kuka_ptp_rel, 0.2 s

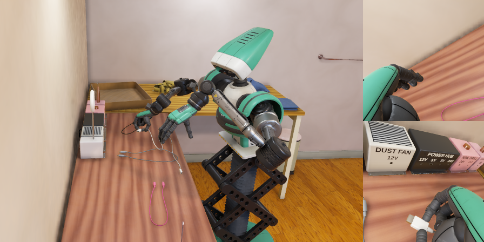R joints 54 67 -56 130 33 -98 109, 467 -272 92, 14 10 -98, 61 -79 1, 5, tips 18 32 106, 18 60 108, 6 45 64, -11 43 57, -22 42 52. L joints 75 69 -31 121 74 -98 40, 468 285 319, 0 0 -100, -100 0 0, 96, tips 15 12 123, 21 -106 124, 4 -106 125, -12 -107 122, -28 -104 102. Torso joints 214. Base. Camera 890 1430 893, -33 -86 -38, -94 33 7

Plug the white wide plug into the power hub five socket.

R: PTP_REL {A1 -1.04, A2 3.45, A3 2.16, A4 -4.41, A5 2.16, A6 1.80, A7 0.63}
R: GRIP(0.0)
L: PTP_REL {A1 -0.46, A2 0.26, A3 -0.07, A4 0.18, A5 -0.06, A6 0.42, A7 0.06}
SET_torso({t1 2.0})
